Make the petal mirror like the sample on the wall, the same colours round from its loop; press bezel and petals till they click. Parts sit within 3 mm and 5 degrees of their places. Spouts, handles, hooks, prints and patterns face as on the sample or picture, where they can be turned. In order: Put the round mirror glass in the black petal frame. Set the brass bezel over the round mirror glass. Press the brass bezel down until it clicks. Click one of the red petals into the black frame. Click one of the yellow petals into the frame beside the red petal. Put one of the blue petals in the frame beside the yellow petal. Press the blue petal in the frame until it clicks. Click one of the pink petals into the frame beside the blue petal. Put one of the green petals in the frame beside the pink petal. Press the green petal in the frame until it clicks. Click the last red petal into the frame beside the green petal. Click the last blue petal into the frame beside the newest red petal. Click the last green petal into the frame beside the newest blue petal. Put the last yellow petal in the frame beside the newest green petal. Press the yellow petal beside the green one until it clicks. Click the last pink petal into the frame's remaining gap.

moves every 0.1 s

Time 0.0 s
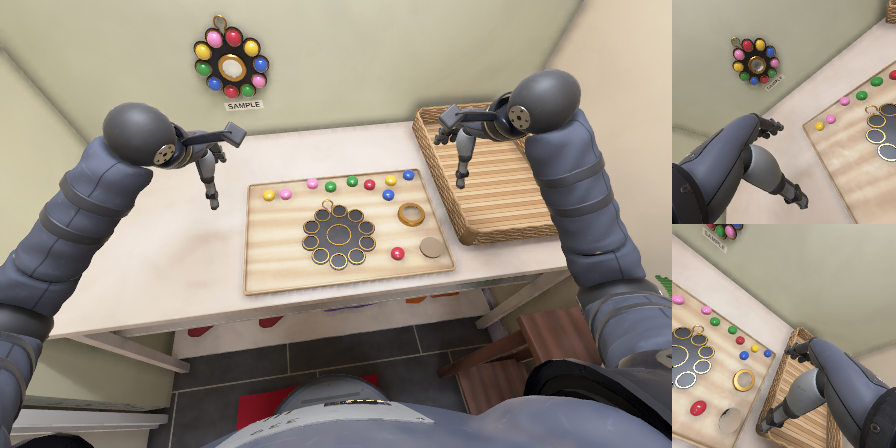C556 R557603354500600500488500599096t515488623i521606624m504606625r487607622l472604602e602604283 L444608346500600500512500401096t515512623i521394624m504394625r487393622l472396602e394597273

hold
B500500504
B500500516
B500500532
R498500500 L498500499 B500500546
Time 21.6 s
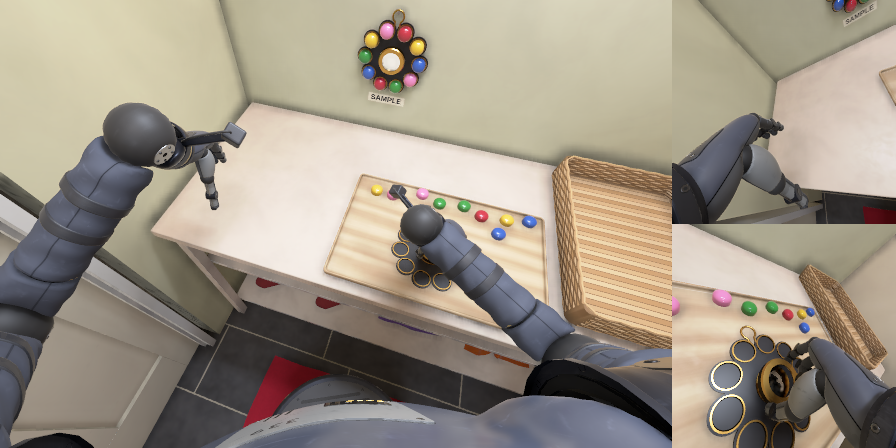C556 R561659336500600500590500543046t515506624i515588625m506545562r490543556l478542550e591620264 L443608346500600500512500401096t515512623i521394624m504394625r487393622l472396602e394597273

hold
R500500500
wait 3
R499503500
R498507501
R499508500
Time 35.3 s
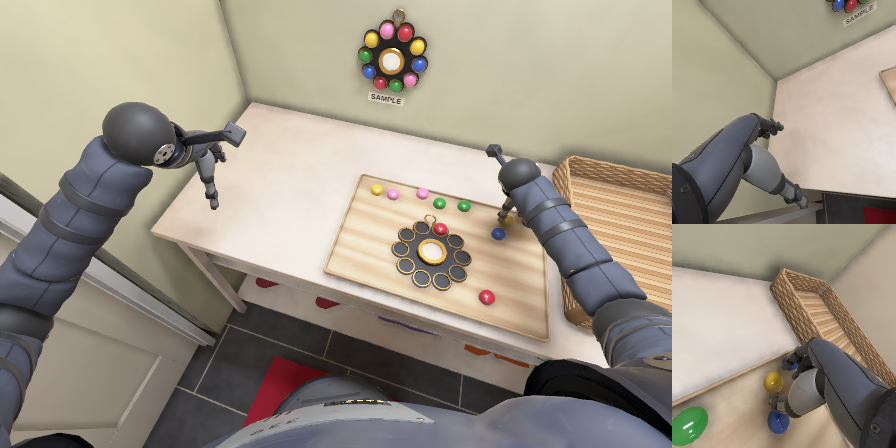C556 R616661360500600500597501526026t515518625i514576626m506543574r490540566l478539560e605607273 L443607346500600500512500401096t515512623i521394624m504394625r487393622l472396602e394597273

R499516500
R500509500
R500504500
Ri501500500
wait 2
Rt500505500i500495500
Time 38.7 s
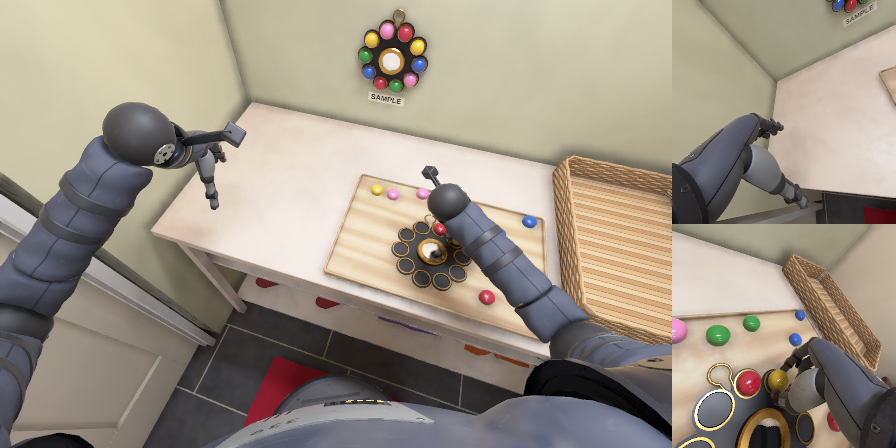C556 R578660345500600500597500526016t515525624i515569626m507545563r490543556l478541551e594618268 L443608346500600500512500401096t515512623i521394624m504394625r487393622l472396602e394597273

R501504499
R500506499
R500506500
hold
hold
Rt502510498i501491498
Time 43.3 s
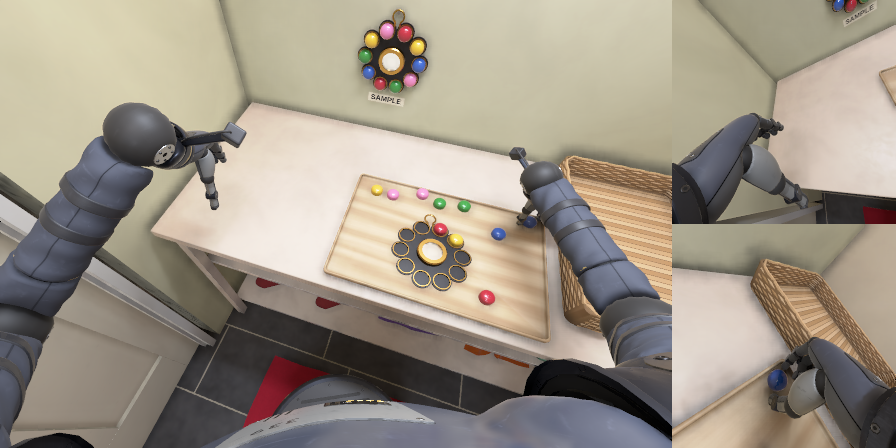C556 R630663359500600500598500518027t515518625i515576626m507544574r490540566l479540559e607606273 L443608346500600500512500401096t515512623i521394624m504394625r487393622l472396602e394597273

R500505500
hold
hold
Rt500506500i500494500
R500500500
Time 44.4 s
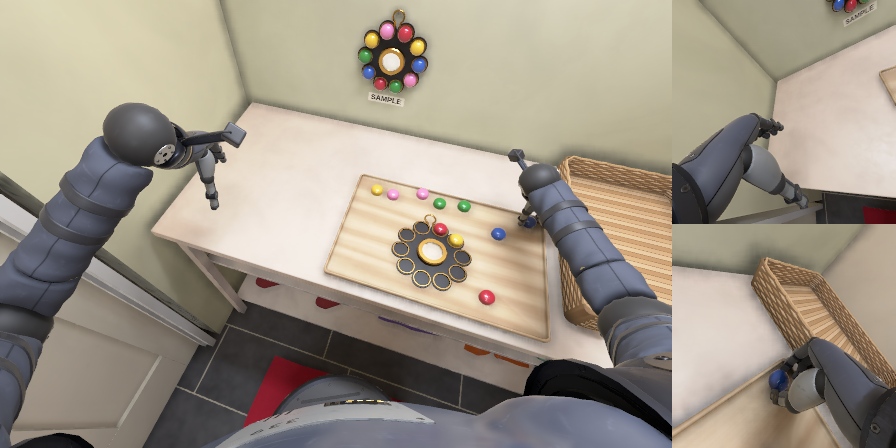C556 R631664359500600500598500518017t515525625i515570626m507544574r490540566l479540559e607606273 L443608346500600500512500401096t515512623i521394624m504394625r487393622l472396602e394597273

R500488500t501512497i502486496m500500497r500500497l500500497
R499480499t501513497i501488497m500500497r500500497
R491479495500499500500m500500497r500500497l501501498
R480483490500497500500m500500497r500500497l501501498e509498489
R469490484500494500500m500500497r500500497l501501498
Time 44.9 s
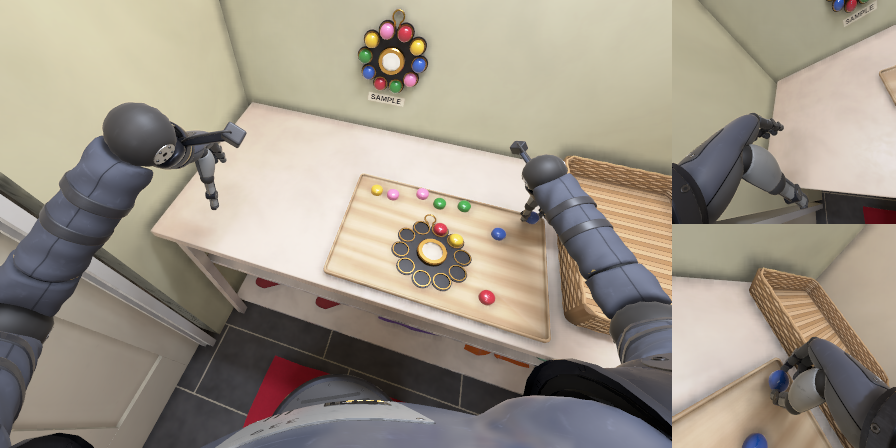C556 R626655357500600500598500520016t515525625i515568626m507544570r490540562l479540556e610604270 L443608346500600500512500401096t515512623i521394624m504394625r487393622l472396602e394597273

R460496479500492500500
R455499477500491500500m500500497r500500497l500500498
R452500476500490501500
R451501475499489501500m500500497r500501497l500500498e499506484
R452501475499490500500e498505487
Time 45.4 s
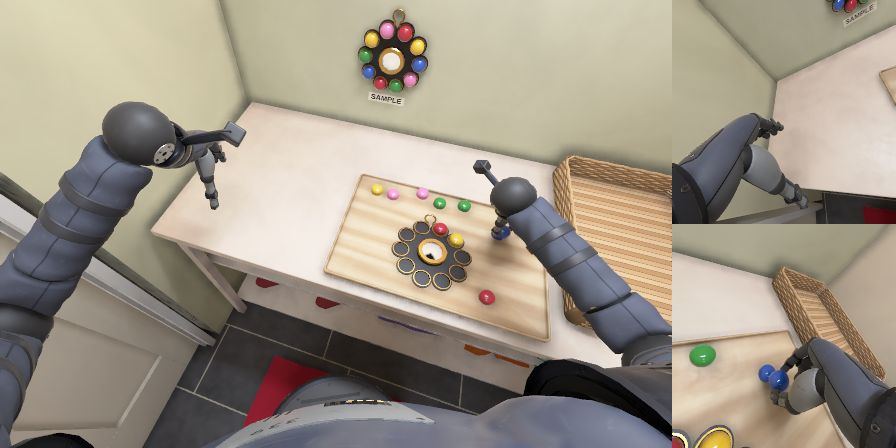C556 R602654344500600500593500537016t515525625i515568626m507544566r490540558l479541553e610608260 L443607346500600500512500401096t515512623i521394624m504394625r487393622l472396602e394597274

R454500476500491500500m500501498l500501498
R457500478500491501500
R466503483500493501500m500501498r499501499
R476507488500496500500
R487513494499498500500
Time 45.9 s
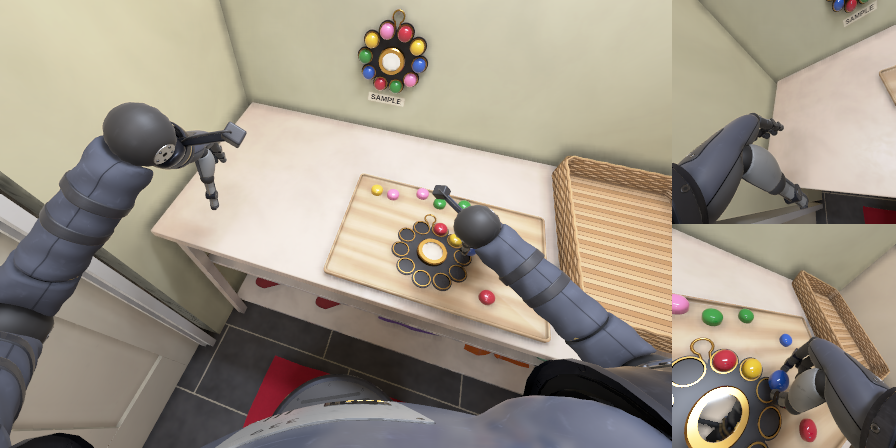C556 R581656334500600501587499550017t515525625i515568626m507545563r490542556l478542551e607612255 L443608346500600500512500401096t515512623i521394624m504394625r487393622l472396602e394597274

R496517498r500502500
R501512500
hold
hold
hold
hold
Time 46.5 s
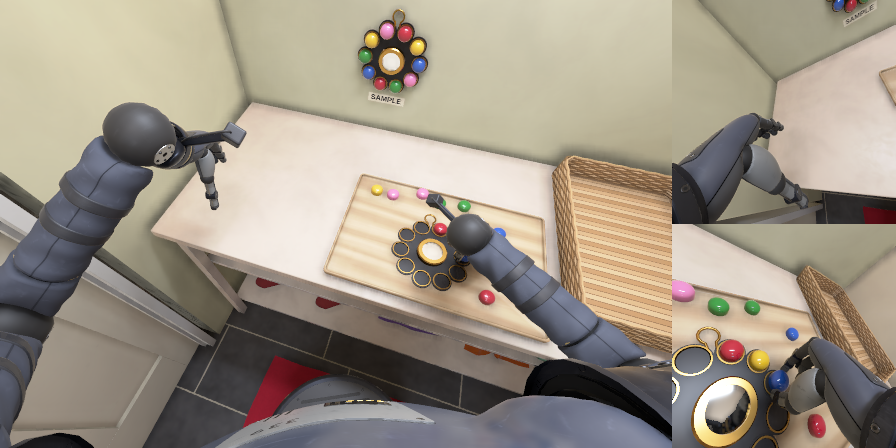C556 R580660333500600500586500550017t515525625i515568626m507545562r490543556l478542551e605614254 L443608346500600500512500401096t515512623i521394624m504394625r487393622l472396602e394597273

R500502500
R500504499
R499505499
R499505500
R500504500
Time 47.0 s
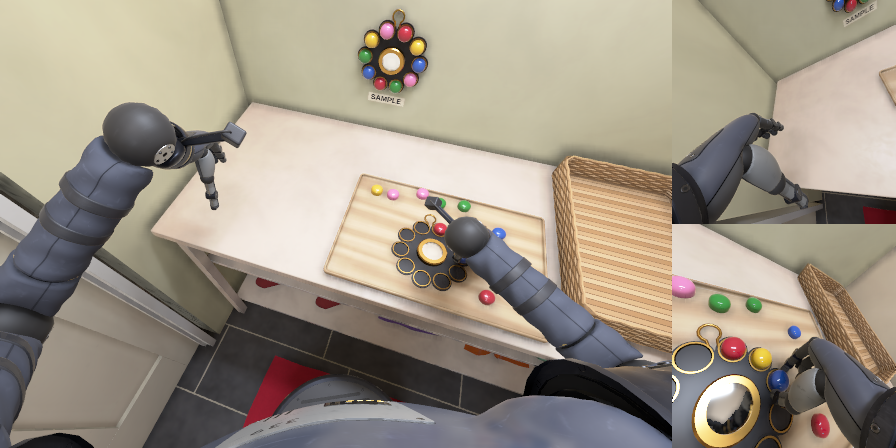C556 R580663333500600500586500550017t515525625i515568626m507545562r490543556l478542551e605614254 L443608346500600500512500401096t515512623i521394624m504394625r487393622l472396602e394597273

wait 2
Rt500506499i501494499
R500500500t499500500i500499500
R500499500t500498500i500502500
R500497500t500497500i500503500
R500488500t500497500i500504500e505496503
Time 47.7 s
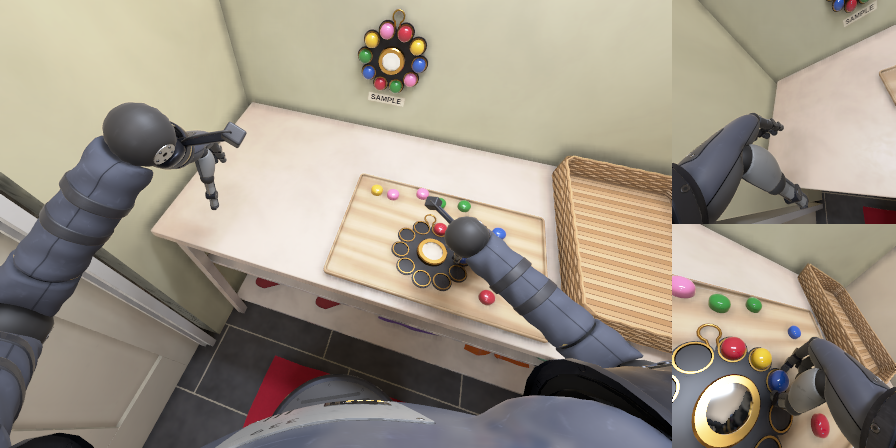C556 R580662333500600500586500550020t515523625i514571626m507545562r490543556l478542551e605614254 L443608346500600500512500401096t515512623i521394624m504394625r487393622l472396602e394597273

R502481501501500499500t500494500i500506500m500499503r500499502l500499501e507494505
R512486507503500496500t500496500i500504500m500499506r500498506l501497503
R521496512504500493500m499500507r500499504l501498505
R516508509503500495500m499500506r500497504
R505516503501500498500m500500505r500498504l500500502
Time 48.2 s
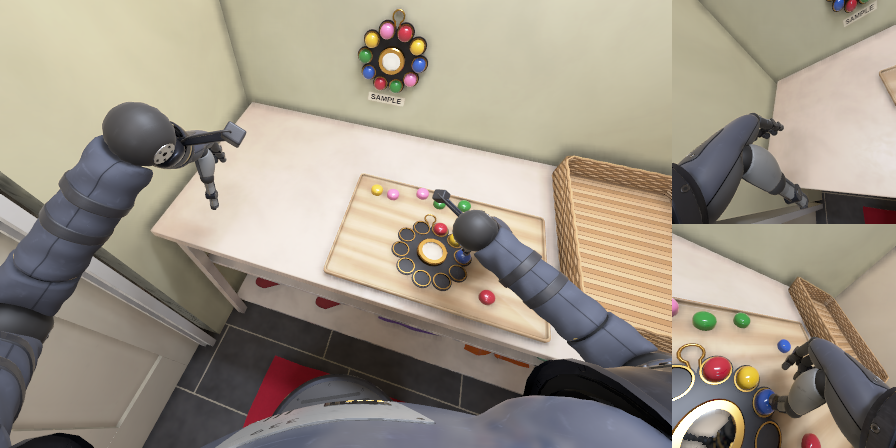C556 R586657337507600505586492550028t514517625i514576626m506544570r490541561l479539555e608611256 L443607346500600500512500401096t515512623i521394624m504394625r487393622l472396602e394597274

R500515499m500499504r500499504l500500502
Rt502502500m500500502
R502514499t502500500m500500502l500500502
Rt503500501r500500501l500500502
R502512499499500499500
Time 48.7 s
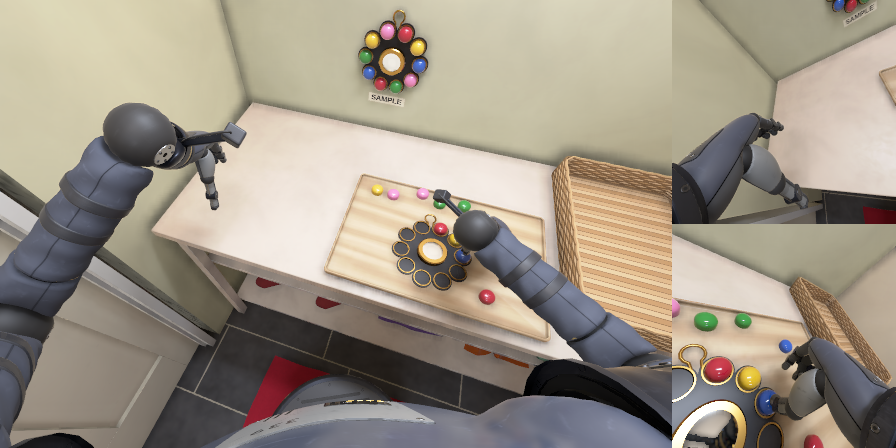C556 R586658338506600505586492550027t513518624i515576626m506543574r490540565l478539558e608611256 L444608346500600500512500401096t515512623i521394624m504394625r487393622l472396602e394598274

R503503499497500502500t504500501
R502494501495500505500t504500501l501500501
R496489507497500504500
R488488512500498501500t499500500
R478493519501496499500e487504522
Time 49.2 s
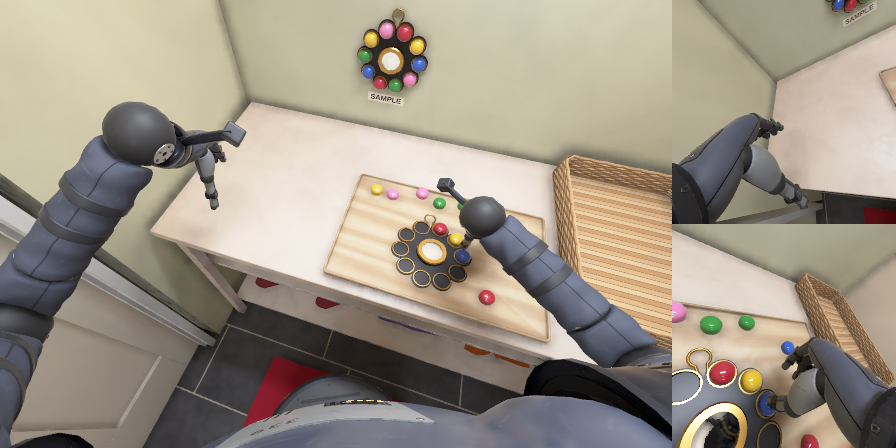C556 R584654339500600500586500552027t517518625i515576626m506544574r490540566l479539559e607611259 L443607346500600500512500401096t515512623i521394624m504394625r487393622l472396602e394597273

R472498528500495499500e479506529
R467500535500495500500e472507533
R464500538500494500500t499500500e469506535
R463499539500494500500e468503535
R462499539501494500500
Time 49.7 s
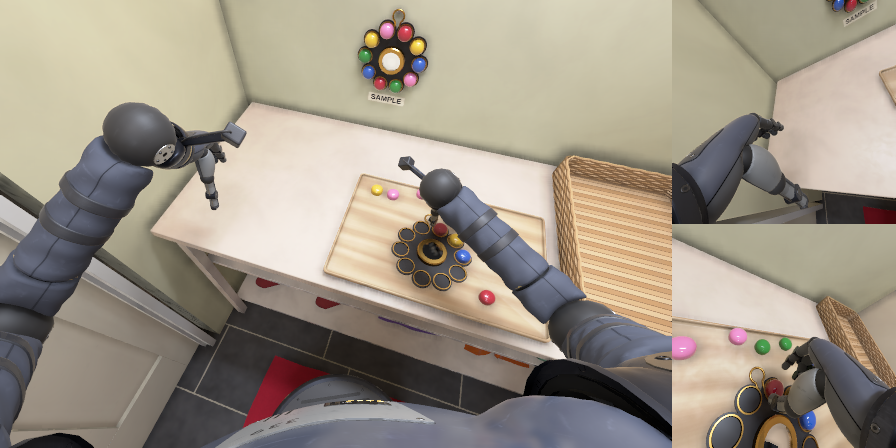C556 R568654356501600500580500559027t515518625i515576626m506544574r490540566l479539559e592614277 L443608346500600500512500401096t515512623i521394624m504394625r487393622l472396602e394597273

R462500538501493500500
R463500538500493500500
R466501535500494501500
R470504531501495501500
R477508523501496500500
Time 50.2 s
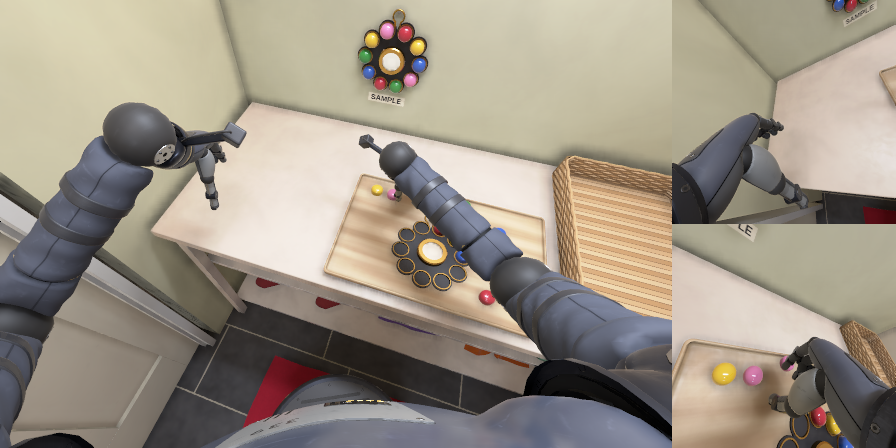C556 R547655379500600500572500569027t515518625i515576626m506544574r490540566l479539559e573611293 L443608346500600500512500401096t515512623i521394624m504394625r487393622l472396602e394597273

R485510515
R493507507501499500500
hold
hold
hold
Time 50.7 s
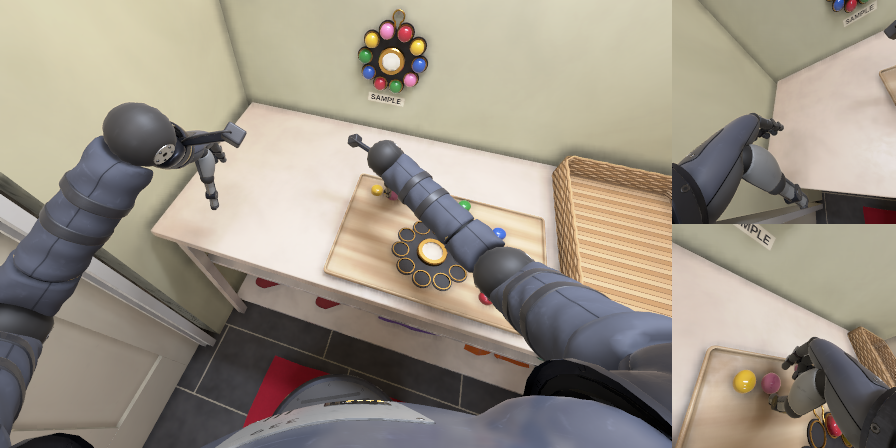C556 R543658383500600500571499571027t515518625i515576626m506544574r490540566l479539559e568610296 L443608346500600500512500401096t515512623i521394624m504394625r487393622l472396602e394597273

hold
hold
R500509501
R500517501
R500516500
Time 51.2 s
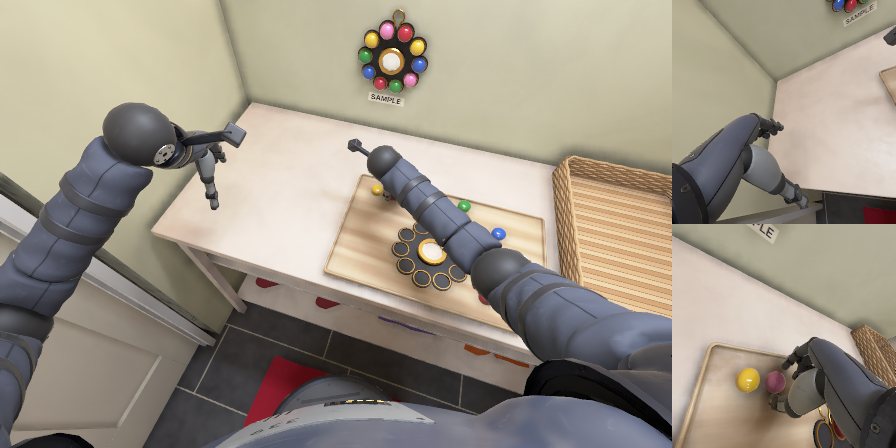C556 R543662383500600500571500571027t515518625i515576626m506544574r490540566l479539559e568611296 L443608346500600500512500401096t515512623i521394624m504394625r487393622l472396602e394597273

R500510500
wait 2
R500501500
hold
Rt500505500i500494500
Ri500493500
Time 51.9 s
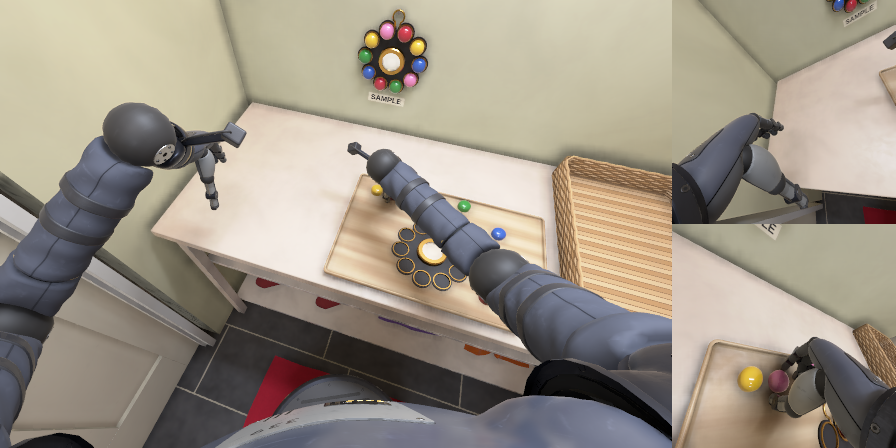C556 R543664383500600500571500571024t515519625i515573626m506544574r490540566l479539559e567611296 L443608346500600500512500401096t515512623i521394624m504394625r487393622l472396602e394597274

R500500500t500506500i500493500
Rt500506500i500492500
Rt500505500i500492500
R500501500t501503499i501495499
Rt501507498i502492497m500500498r500500499l500500499
R500499499t501512497i502488496m500500497r500500497l500500497
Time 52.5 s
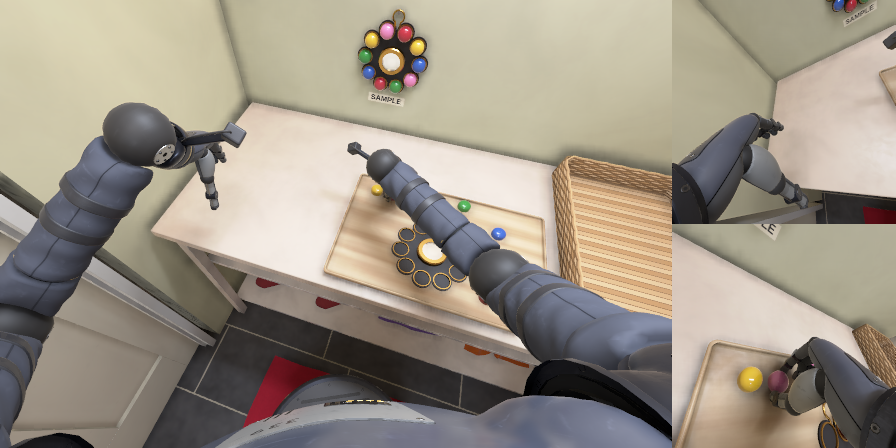C556 R543664383500600501571499571018t515523625i515567626m506544574r490540566l479539559e567611296 L443608346500600500512500401096t515512623i521394624m504394625r487393622l472396602e394597273

R500495500t501513497m500500497
R500487500m500500497r500500497l501500497e506496504
R501480499m500500497r500500497l501501498
R506479491500501500500m500500497l501501498
R510483481499503501500m500500497r500500497l500500498
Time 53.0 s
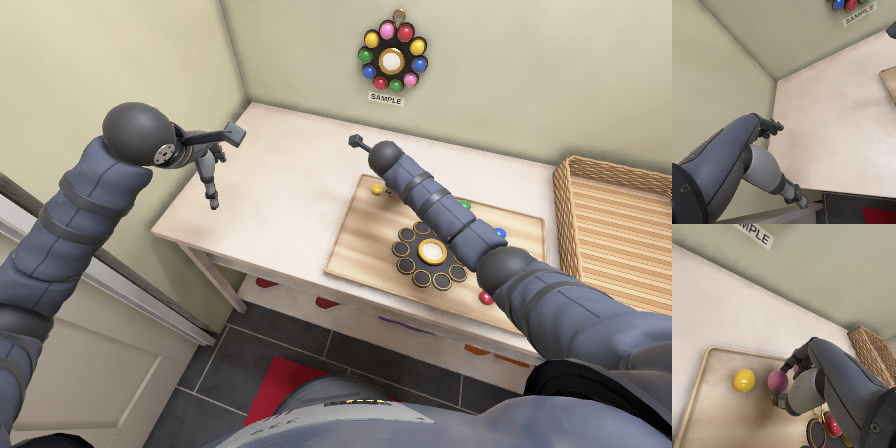C556 R543657381500600501571499570017t515524624i515567625m507544569r490540561l479540555e571610296 L443608346500600500512500401096t515512623i521394624m504394625r487393622l472396602e394597273

R517490469499506500500
R522496460500508500500m500500497r500501497l500500498
R525499455500510500500
R525500453500511500500m500500497l500501498
R526501453499511500500r499501499e526507468
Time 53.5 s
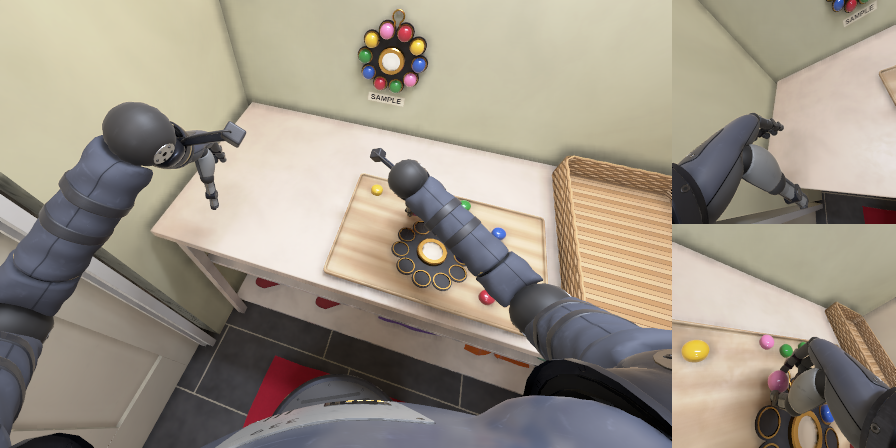C556 R553654363500600501580500560017t515524624i515567625m507544565r490541558l479540553e583617281 L443607346500600500512500401096t515512623i521394624m504394625r487393622l472396602e394597273

R526501453499511500500e526504467
R526501452499511500500m500501499r500501499l500501499e524504465
R526501452499511500500e523502464
R525500454500510500500
R523500458500509499500r500501499
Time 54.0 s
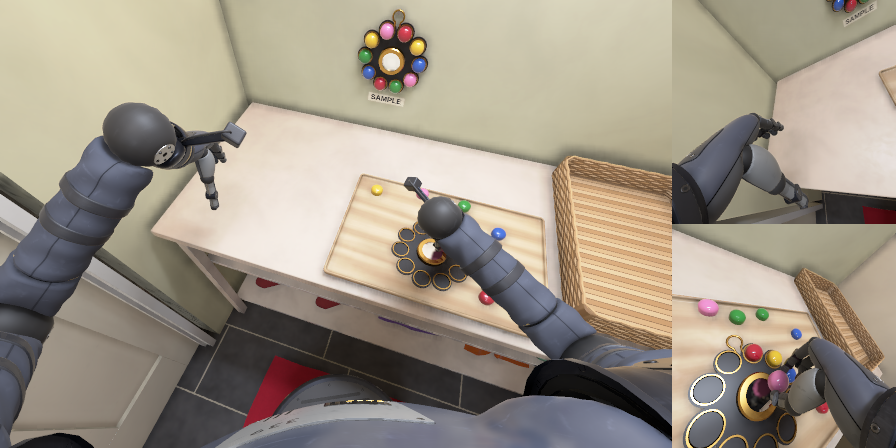C556 R569654334499600501591500541017t515524624i515567625m507545563r490542557l478542551e596618261 L443608346500600500512500401096t515512623i521394624m504394625r487393622l472396602e394597273

R519504466499507499500
R513507476499504500500
R507513488
R502517496
R500512500
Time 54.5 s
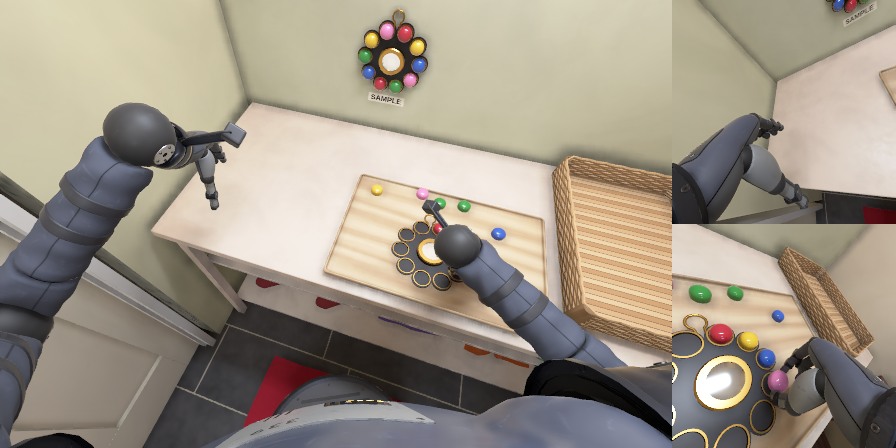C556 R575659323500600500594500535017t515524624i515567625m507545563r490542556l478542551e601617250 L443608346500600500512500401096t515512623i521394624m504394625r487393622l472396602e394597273

hold
R499500500500501500500
hold
hold
hold
R501502500
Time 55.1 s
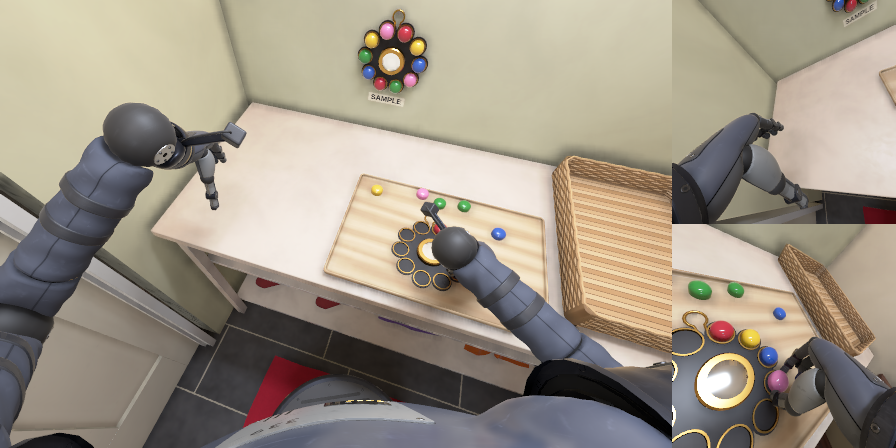C556 R575660323500600500594500534017t515524624i515567625m507545563r490542556l478542551e600618250 L443608346500600500512500401096t515512623i521394624m504394625r487393622l472396602e394597273

R501504500
R500505499
R500506499
hold
hold
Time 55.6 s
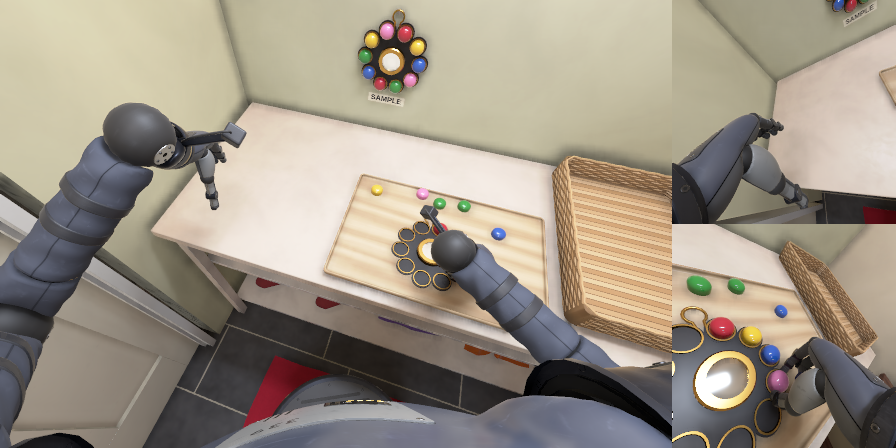C556 R575663323500600500594500534017t515524624i515567625m507545563r490542556l478542551e600618249 L443608346500600500512500401096t515512623i521394624m504394625r487393622l472396602e394597273

hold
Rt500509498i501491498
R500499500t500503499i500497499
Rt500499500i500501500
R500497500t500498500i500502500e503498503
R500488500t500497500i500503500
R502480501500500499500t500496500i500504500
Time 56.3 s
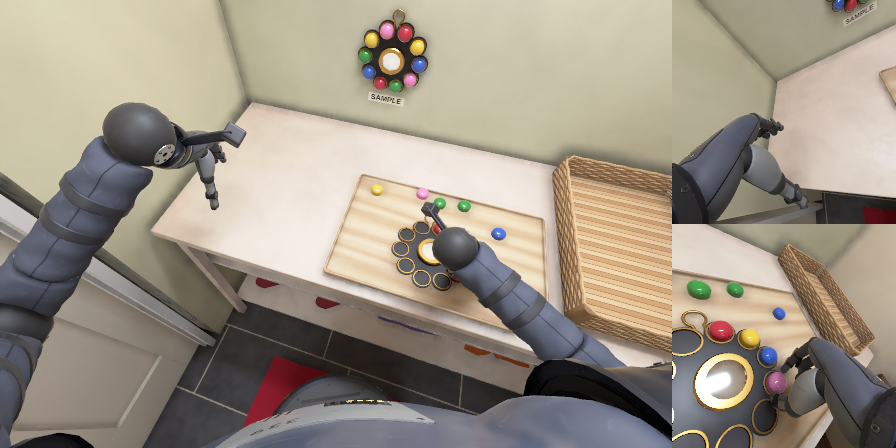C556 R575659323500600500594500534022t515521624i515570625m507545563r490542556l478542551e601617250 L443608346500600500512500401096t515512623i521394624m504394625r487393622l472396602e394597273

R512485505502500495500t500496500i500506500m500499505r500500503l500499504
R520497508503500492500t500498500m500498507r500499504l500499503
R515509506502500494500t500499500m500498507r500498507l501498506
R506516502m500500506r500500504l500499503
R501514499r500500504l500500503
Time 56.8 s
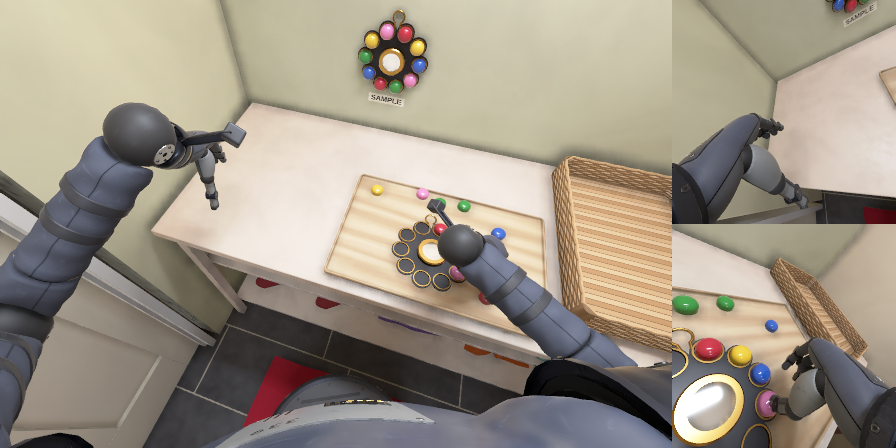C556 R582658326508600504594492534027t514518624i515576625m507543572r490541563l478540557e604616252 L444608346500600500512500401096t515512623i521394624m504394625r487393622l472396602e395598274

Rm499501503l500500502
hold
Rt502499501m500500501r500500502
R502511499499500499500l501500501
R502502499497500503500t503500502r500499501
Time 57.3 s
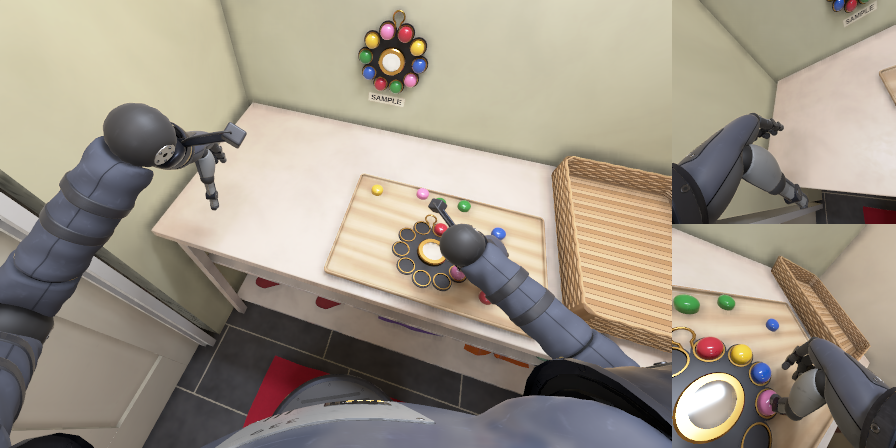C556 R581658326505600503594494534026t514519624i515576625m506543574r490541566l479539559e604616252 L444608346500600500512500401096t515512623i521394624m504394625r487393622l472396602e395597274

R503493501496500506500e506495502
R501488509498500504500e503496509
R498488516t499500500e496500516
R495494527t499500499e489503524
R493498538e484503532
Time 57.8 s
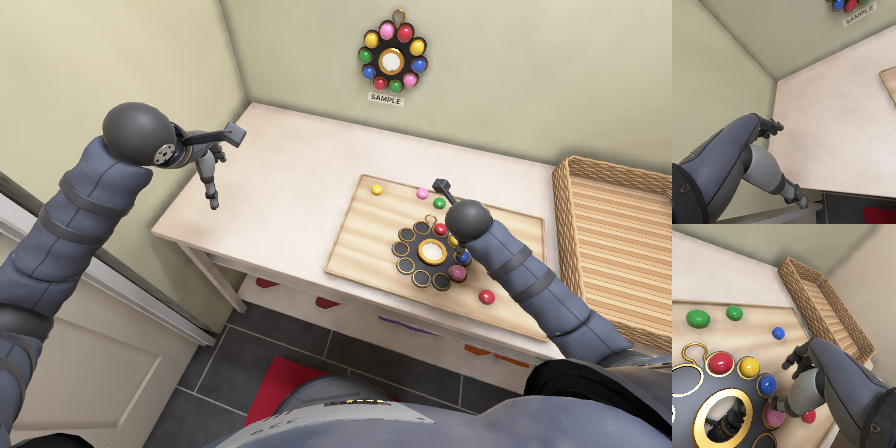C556 R580654335500600500594500534027t515518625i515576625m506543574r490540566l479540559e603615258 L443607346500600500512500401096t515512623i521394624m504394625r487393622l472396602e394597274

R493500547e480502537
R493500551e478500540
R492499552e476497541
R492499551e475494539
R493501547e476492536
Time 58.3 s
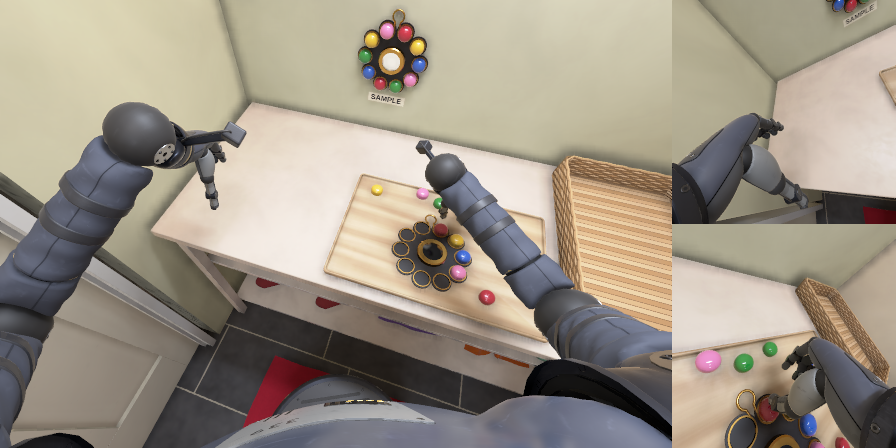C556 R576654362500600500594500534027t515518624i515576625m506543574r490540566l479540559e590614280 L443607346500600500512500401096t515512623i521394624m504394625r487393622l472396602e394597273

R494504541e478491531
R495508531
R497510521
R499507510
hold
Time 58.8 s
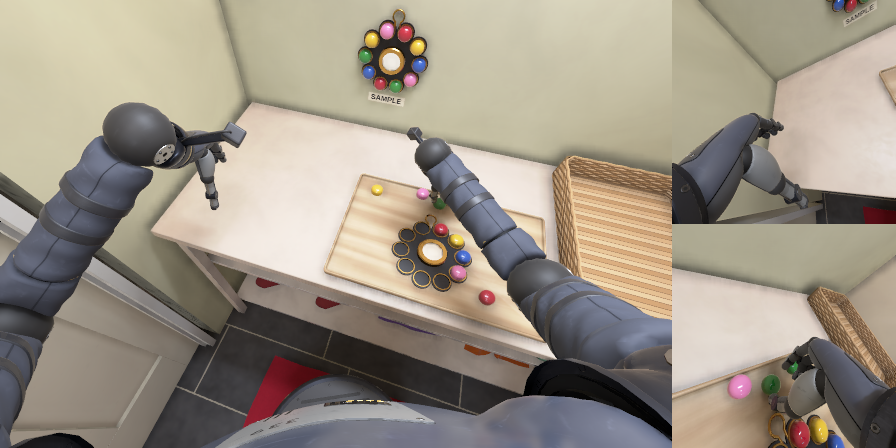C556 R574658375500600500594500534027t515518624i515576625m506543574r490540566l479540559e581611291 L443608346500600500512500401096t515512623i521394624m504394625r487393622l472396602e394597273

hold
hold
hold
R499510500
R498518500
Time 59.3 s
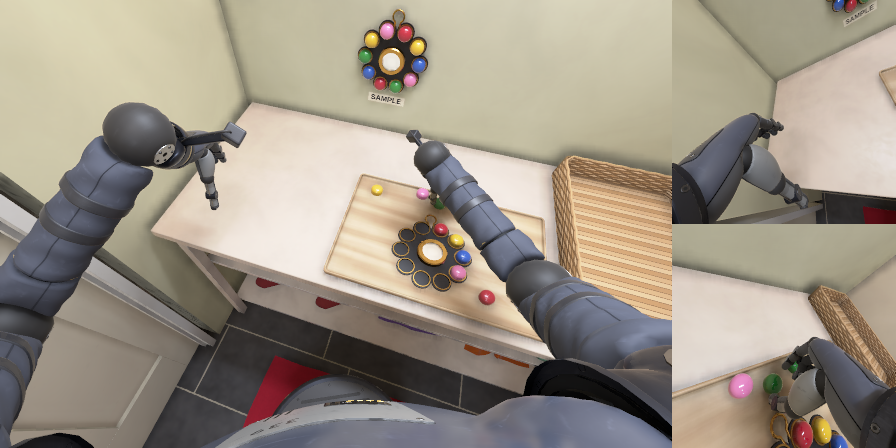C556 R574661375500600500594500534027t515518624i515576625m506543574r490540566l479540559e581611291 L443608346500600500512500401096t515512623i521394624m504394625r487393622l472396602e394597273

R498516499
R499510500
R500505500
hold
Ri501500500
hold
Rt500504500i501496500
Ri500495500
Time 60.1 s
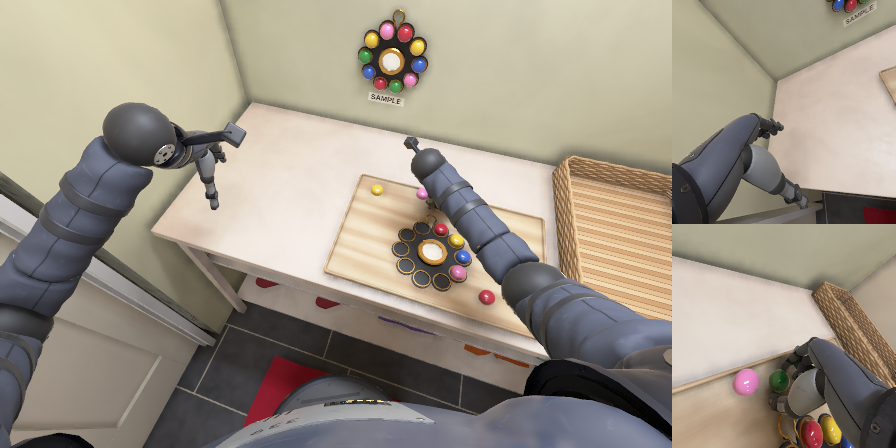C556 R574664375500600500594500534026t515518624i515576625m506543574r490540566l479540559e579612290 L443608346500600500512500401096t515512623i521394624m504394625r487393622l472396602e394597274

R501500500t500505500
Rt500504500i500495500
R500501500t500504500i500495500
Rt500504500i500495500
Rt500504500i500494500
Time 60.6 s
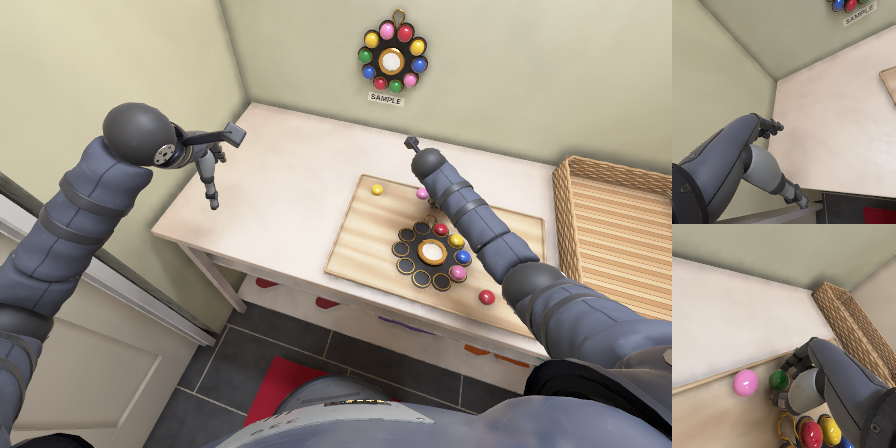C556 R574664375500600500594500534018t515524624i515570626m506543574r490540566l479540559e579612290 L443608346500600500512500401096t515512623i521394624m504394625r487393622l472396602e394597274

R500499500t500501500i500497500
R500496500t500505499i501493498m500500499r500500499
R500488500t501510497i502489497m500500497r500500497l500500497
R499479498500499500500t501512497i502489497
R498478488500494500500t501513497i501489497m500500497r500500497
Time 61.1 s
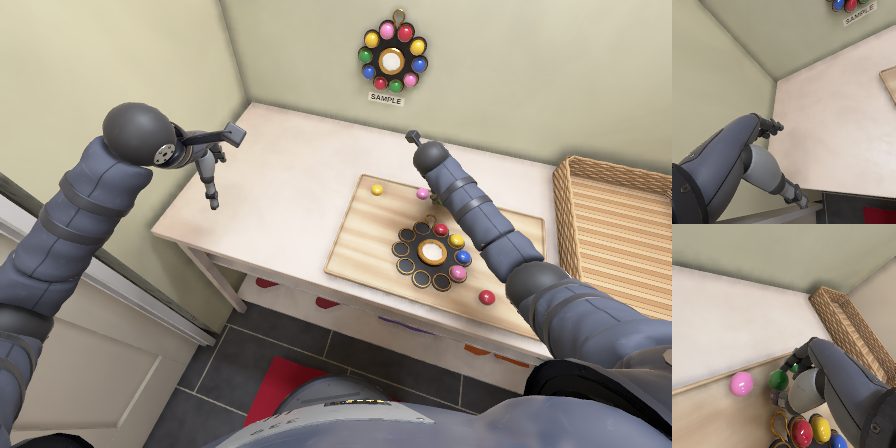C556 R574658374500600500593500536016t515525624i516568625m507543571r491540563l479540556e581611290 L443608346500600500512500401096t515512623i521394624m504394625r487393622l472396602e394597273

R496483475500488500500m500500497r500500497l501500498e526504479
R495491462500485500500m500500497l501501498e532506468
R493497453500483500500m500500497r500500497l500501498e534505460
R492500449500481500500
R491500448499481500500m500500497r499500497l500500498
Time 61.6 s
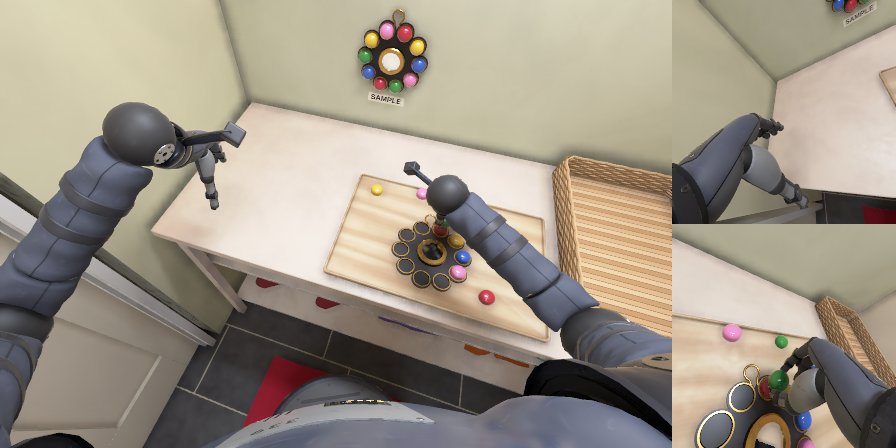C556 R570654351500600501577499563016t515525624i515568625m507543567r491540559l479541554e597614272 L443608346500600500512500401096t515512623i521394624m504394625r487393622l472396602e394597273

R491500449499482500500
R491500449499481501500m500500497r500501498l500501498
R492501449500481501500e533481465
R492501451500482500500e531477470
R493503459499484500500m500501499r499502499
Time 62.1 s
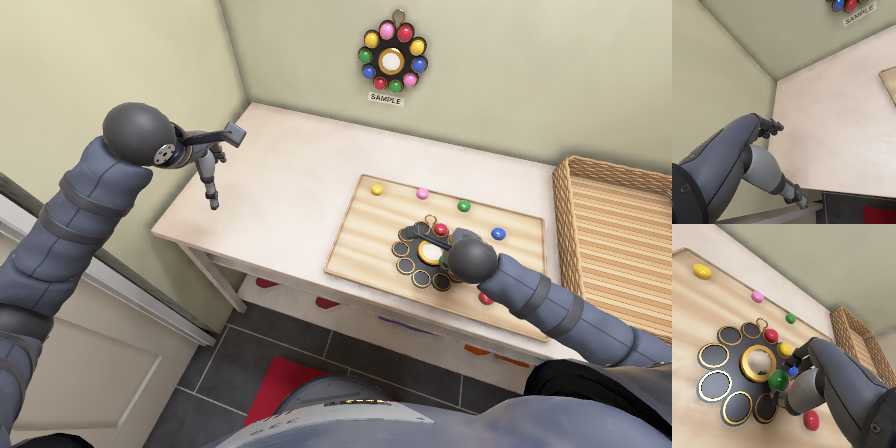C556 R565655323500600501551499586016t515525624i515568625m507544564r491541557l478541552e614606252 L443608346500600500512500401096t515512623i521394624m504394625r487393622l472396602e394597274

R495507470499486500500
R497513485500492500500
R499516496
R500512500499500501500
hold
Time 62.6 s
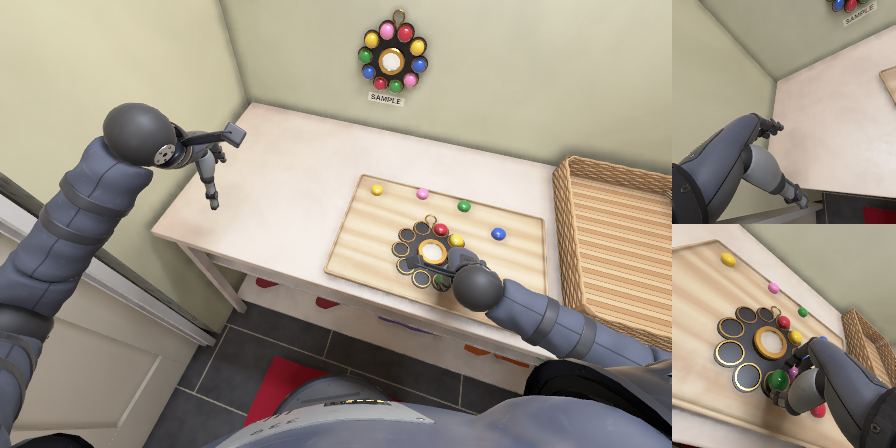C556 R564661317500600500542500591016t515525624i515568625m507544563r490542556l478542551e618602246 L443608346500600500512500401096t515512623i521394624m504394625r487393622l472396602e394597273

hold
hold
hold
R500502499
R500504498
R500505499
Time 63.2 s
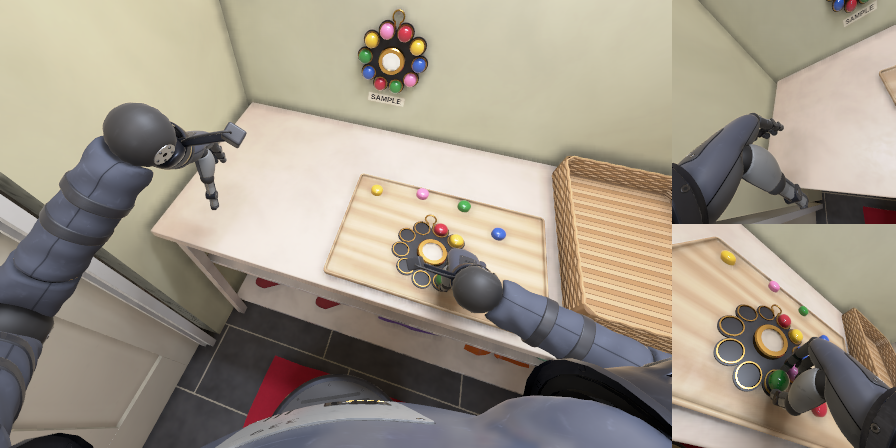C556 R564662317500600500542500591016t515525624i515568625m507544563r490542556l478542551e618603245 L443608346500600500512500401096t515512623i521394624m504394625r487393622l472396602e394597273

R500505500
R499503500
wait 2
R500501500
Rt500509498i501492498
R500500500t500503500i500497500
Rt500499500i500501500
R500499500t500498500i500502500
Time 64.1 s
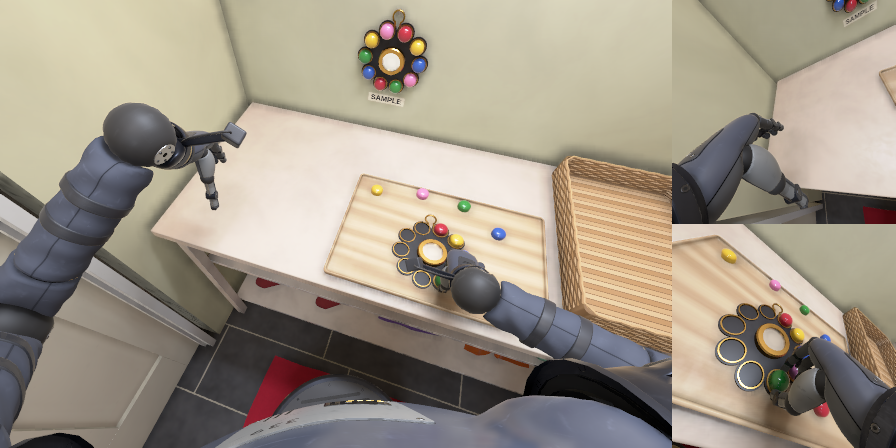C556 R564663317500600500542500591018t515524624i514570625m507544563r490542556l478542551e618603245 L443608346500600500512500401096t515512623i521394624m504394625r487393622l472396602e394597273

R500497500t500497500i500503500
R500488500t500496500i500504500
R501481502501500499500t500495500i500504500m500499505r500500503l500499502
R506486512505500497500m500500506r500499504l501498505
R511496522508500496500m500500506r500500505
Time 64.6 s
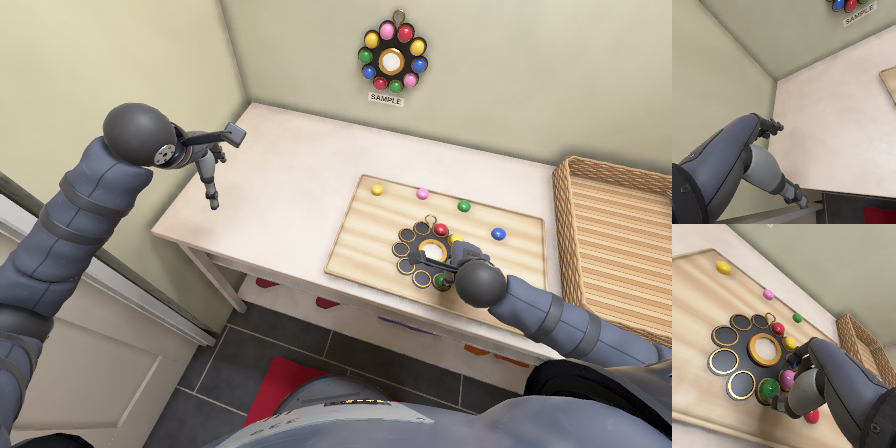C556 R566657321503600505542495591026t515518624i514575625m507544568r490542560l479540555e619602247 L443608346500600500512500401096t515512623i521394624m504394625r487393622l472396602e394597274

R508508516m500500506r500500504l500499502e499501503
R502516506502500500500r500500503l500500502e498503501
R501515500m500500503
Rr500500502
Rt503501501l500500502
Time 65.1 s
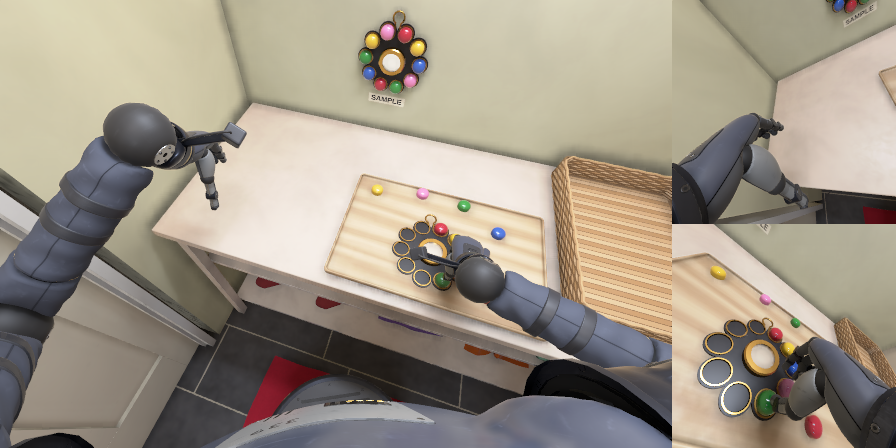C556 R567658325502600508542492591027t513518623i514575625m507544573r490542564l478540558e619602249 L444608347500600500512500401096t515512623i521394624m504394625r487393622l472396602e395598274

Rt504501501m499500501
R502512499r500499501
R503503500496501500500m500500501l501500501
R503494500493502502500t505501502r500499501
R505489499496508502500r500499501
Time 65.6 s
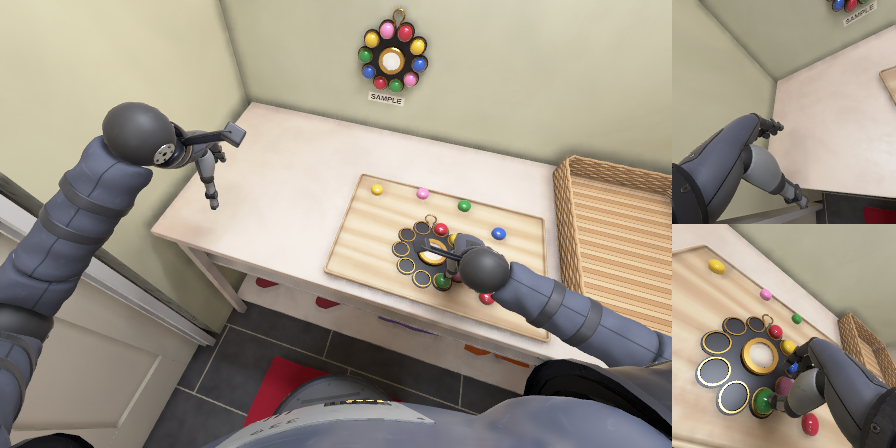C557 R568656324500600500544500590026t517519625i515575625m506544574r490541565l479539560e619601249 L443608346500600500512500401096t515512623i521394624m504394625r487393622l472396602e394597273

R509488493499514500500t499499500
R515493486501517500500
R520498482501518500500
R525500480500518500500
R528501479499518500500e508489485
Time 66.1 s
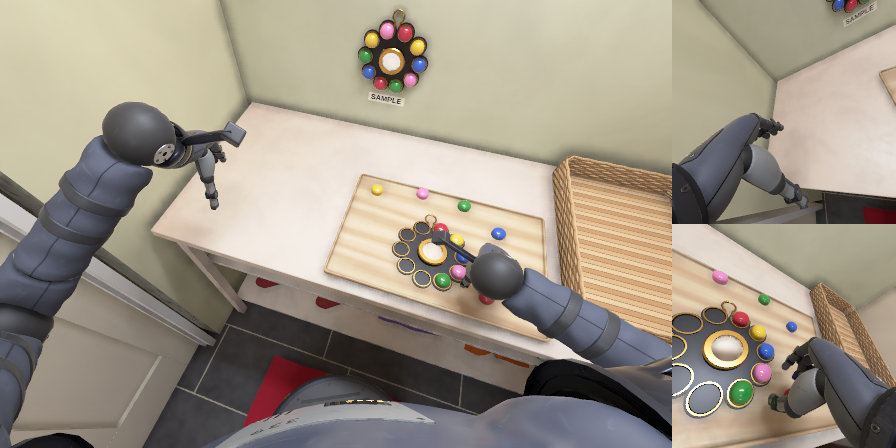C556 R578654315499600500571500570027t516518625i515575625m506544574r490540566l479539560e620600244 L443607346500600500512500401096t515512623i521394624m504394625r487393622l472396602e394597273

R527502479499518499500e507491486
R523504481500518499500e502496486
R517508486500519500500e496505489
R511510491500517500500
R505507495500510499500
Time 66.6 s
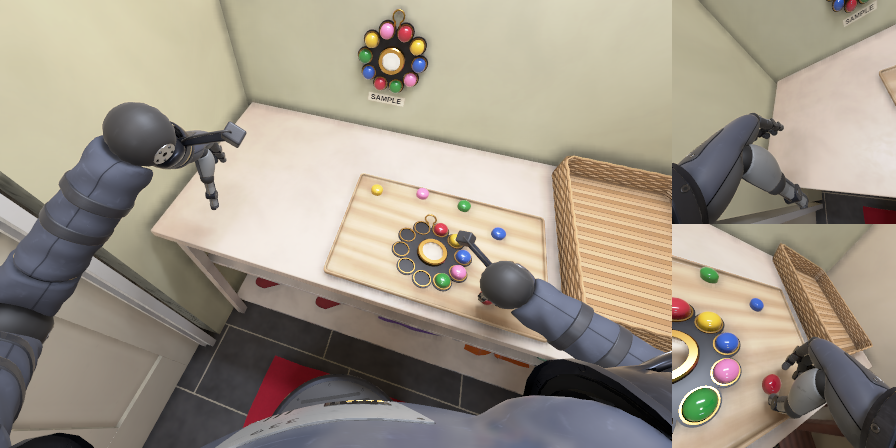C556 R588658307500600500590500544027t516518625i515575625m506544574r490540566l479539560e620600237 L443607346500600500512500401096t515512623i521394624m504394625r487393622l472396602e394597273

hold
hold
R500500500500500500500
hold
hold
R499509501
